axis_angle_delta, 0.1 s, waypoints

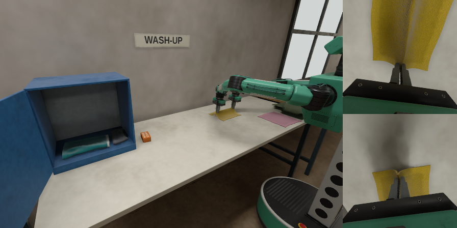R 719 59 56, 6 0 -100, -100 -3 -6, 4. L 718 271 58, 6 0 -100, -100 -2 -6, 4. Base. Camera -249 1349 607, 79 -48 -38, -52 -85 0

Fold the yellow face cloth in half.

right position: 0.5 -0.1 1.8; rotation: 0.13 -0.97 -0.20 3.6; gripper: 0.2
left position: 0.7 -0.1 1.8; rotation: 0.06 -0.99 -0.10 3.6; gripper: 0.1
base: 0.0 0.0 0.1
